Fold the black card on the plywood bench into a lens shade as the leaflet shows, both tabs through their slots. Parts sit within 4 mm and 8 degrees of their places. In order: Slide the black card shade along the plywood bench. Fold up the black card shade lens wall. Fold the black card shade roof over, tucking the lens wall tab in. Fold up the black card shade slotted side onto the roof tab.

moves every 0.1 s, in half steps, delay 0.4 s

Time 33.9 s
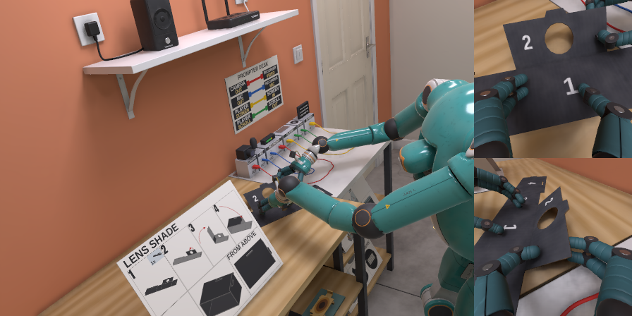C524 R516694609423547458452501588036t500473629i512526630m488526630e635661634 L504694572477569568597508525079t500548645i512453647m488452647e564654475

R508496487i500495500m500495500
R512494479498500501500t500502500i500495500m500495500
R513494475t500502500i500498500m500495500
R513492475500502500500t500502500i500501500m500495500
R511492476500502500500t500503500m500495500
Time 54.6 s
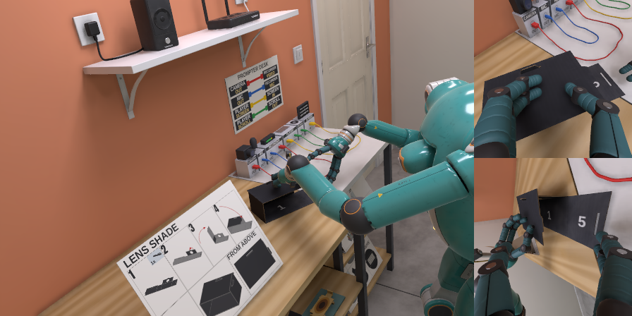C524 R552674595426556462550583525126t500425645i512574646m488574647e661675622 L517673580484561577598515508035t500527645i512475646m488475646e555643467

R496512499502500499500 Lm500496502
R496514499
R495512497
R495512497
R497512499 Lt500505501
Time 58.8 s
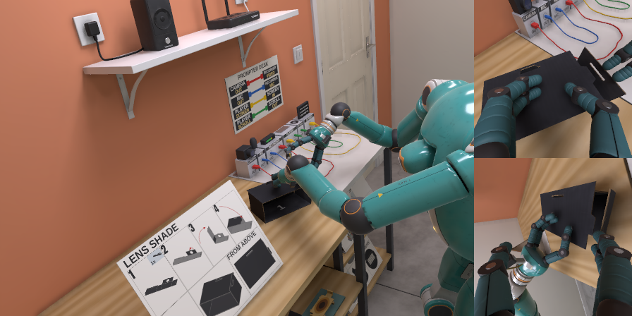C524 R535658586427557463551582526126t500425645i512571648m488571648e634670626 L517673580484561577598515508035t500527645i512475646m488474647e555643467

R546548525
R538558520
R528558516
R507550508 Lm500498501
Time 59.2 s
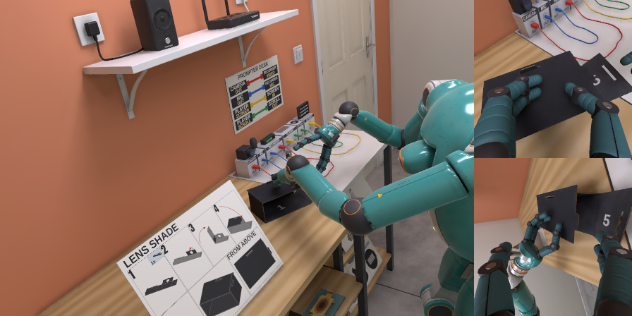C524 R545661591425555463549583524126t500425645i512574646m488575646e647672626 L517673580484561577599515508035t500527645i512475646m488474646e555644467

R486542502
R468530498
R455516497 Lt500504501
R451494497
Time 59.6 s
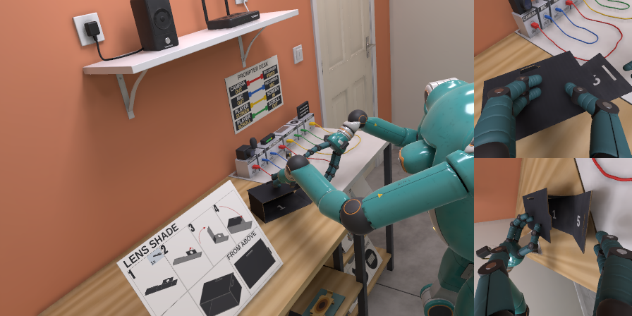C524 R551672594425555463549584524126t500425645i512574646m488574647e660675622 L517673580484561577599515508035t500527645i512475646m488474646e555644467

R450476495
R450468493
R449468491
R450472488e440492496
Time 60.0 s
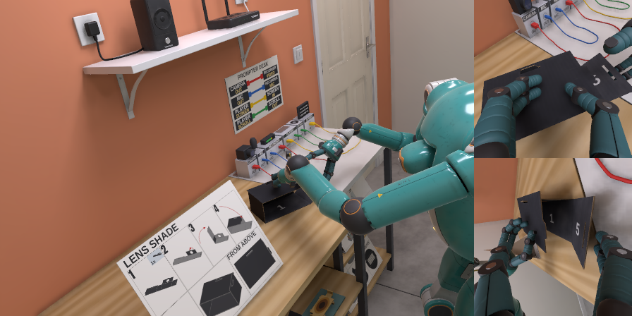C524 R543675593425555462549584524126t500425645i512574646m488574647e652676621 L517673580484561577599515508035t500527645i512475646m488474646e555644467

R457480488e447494491
R465488488
R474494491 Lm500499501
R479496494m500499500
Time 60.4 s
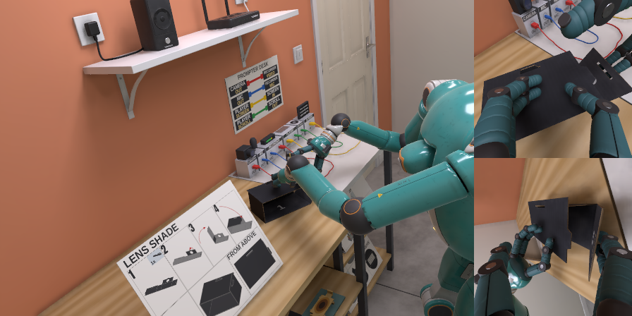C524 R532668591425555463550583524126t500425645i512574646m488575647e639674622 L517673580484561577599515508035t500527645i512475646m488474646e555643467

R484498495 Lm500499501
R486500496i500499501 Lm500499502
R488500495i500497502m500496501
R491500497
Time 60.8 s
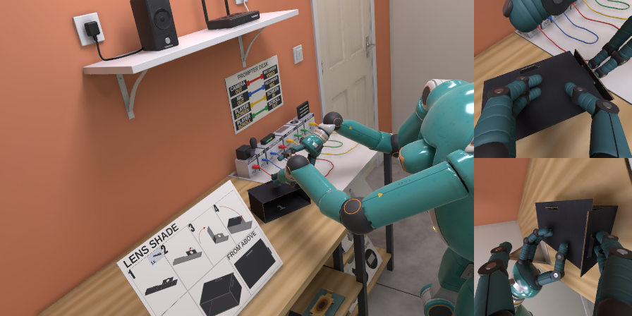C524 R526666589425555463550583524126t500425645i512575646m488575646e632673621 L517673580484561577598515508035t500527645i512475646m488474646e555643467

Ri500493503m500493503
Ri500492503m500492503
Ri500491504m500491504
Ri500490504m500490504
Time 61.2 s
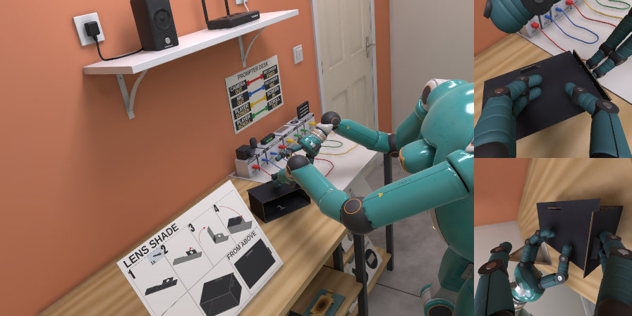C524 R525666589426556463550583525126t500425645i512579645m488579644e630673621 L517673580484561577598516508035t500527645i512475646m488474647e555643467

R498500501i500490504m500489504 L500514500
R503498503i500489504m500489504 L500506500m500500501
R513496508m500490504 L500504500t500503501m500501500
R525492513i500492503m500492503 L502498499
R534486515i500497501 L499486498
R541482517i500504499m500498501 L494470494t500500501m500501499
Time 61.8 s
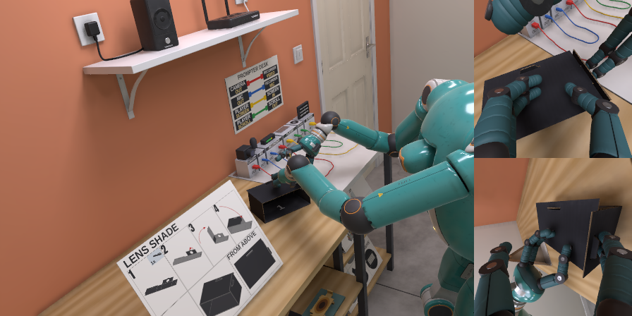C524 R525666589426557463551583525126t500425645i512576646m488575646e631673622 L517673580484562577598516508036t500528646i512475646m488473648e555643467

R545478517i500506498m500505499 L482456476t500498499
R547476517m500507498 L469454462t500497499
R547472517 L458452446
R545472517 L452454440
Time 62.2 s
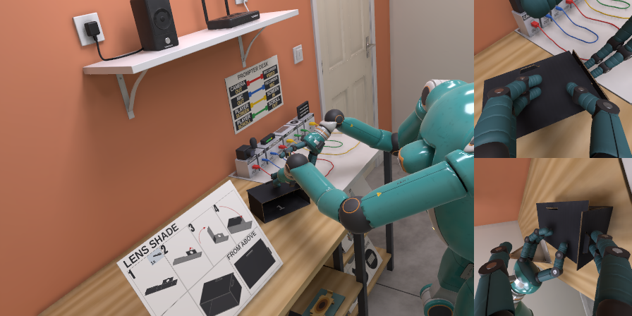C524 R530664591425555463549583524125t500425646i512567649m488567649e635673623 L517672579485563576599515508038t500530646i512475646m488474648e555642467

R545472517i500501499m500502499 L451456438
R543474516e526494509 L454460441
R533482511e518498505 L465470454
R521488506 L476480472
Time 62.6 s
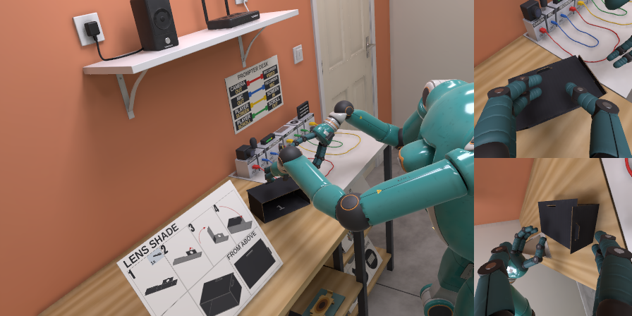C524 R540658595425555463549584524126t500425646i512573647m488572648e642670627 L511662572485562577599515508036t500527646i512475646m488474647e552637461

R510494505 L488492487
hold
L500502500
L500502500
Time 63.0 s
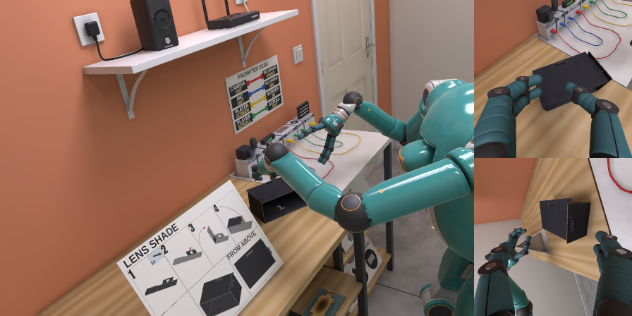C524 R549652598425555463549584524126t500425645i512574647m488574647e648669630 L501652559485562577599515508035t500527646i512475646m488474647e550632454

hold
hold
L500504500
hold
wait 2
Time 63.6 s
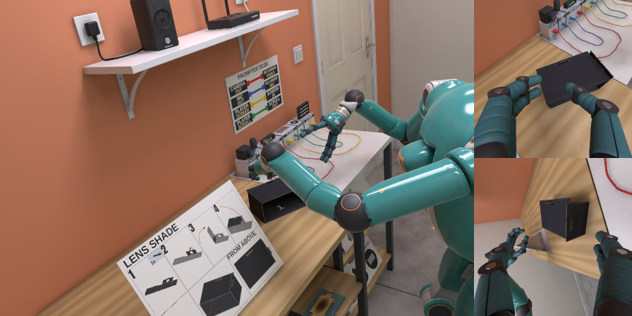C524 R550651599425555463550583524126t500425645i512574646m488574647e649668630 L500651558485562577599515508035t500527646i512475646m488474647e550631453

hold
hold
hold
hold
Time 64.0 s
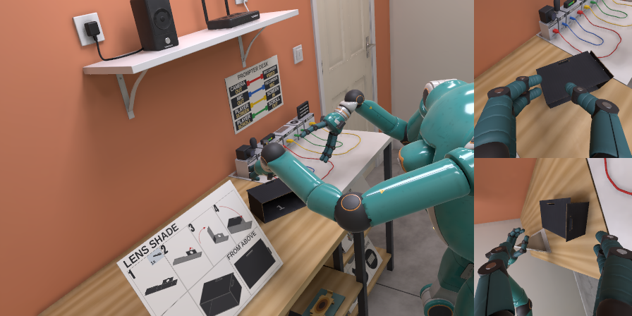C524 R550651599425555463549583524126t500425645i512574646m488574647e649668630 L500651558485562577599515508035t500527646i512475646m488474647e550631453

hold
hold
hold
hold
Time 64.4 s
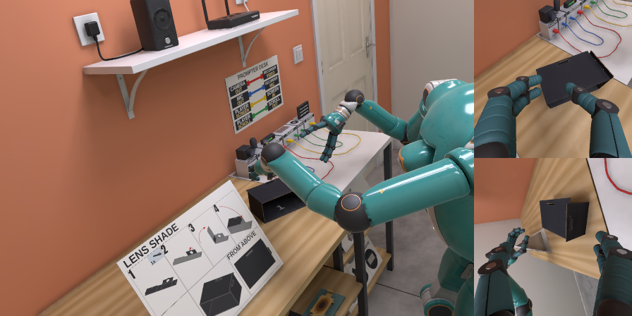C524 R550651599425555463550583524126t500425645i512574646m488574647e649668630 L500652558485562577599515508035t500527646i512475646m488474647e550631453

hold
hold
hold
hold
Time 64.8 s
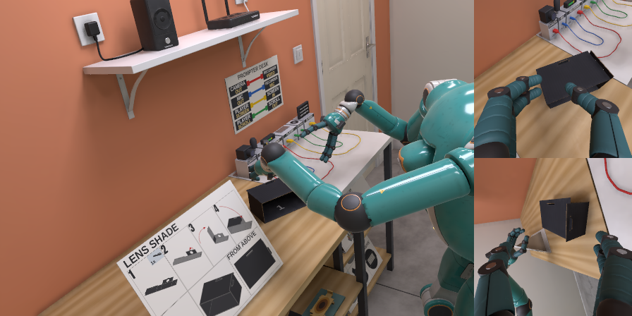C524 R550651599425555463550583524126t500425645i512574646m488574647e649668630 L500652558485562577599515508035t500527646i512475646m488474647e550631453

done
